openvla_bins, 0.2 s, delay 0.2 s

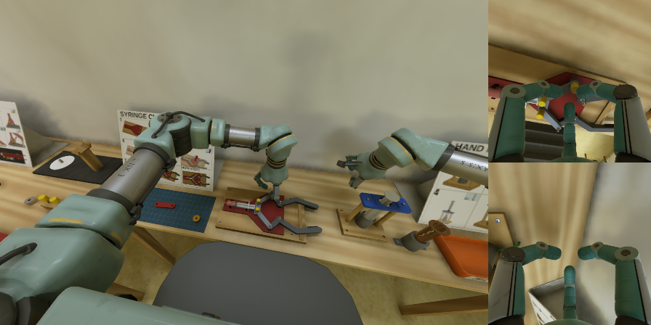R 413 44 609, 16 33 93, 55 -81 20, 29, tips 0 -22 133, 19 11 132, -19 11 133. L 102 104 622, 1 70 72, 81 -43 40, 25, tips 0 20 132, 18 -10 132, -17 -10 132. Base. Camera 582, 0 -71 -71

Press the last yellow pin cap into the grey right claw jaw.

128 128 128 128 128 128 52 128 128 128 128 128 128 128 128 128 91 126 119 143 129 123 47 128 128 128 128 128 128 128 128 128 128 128 128
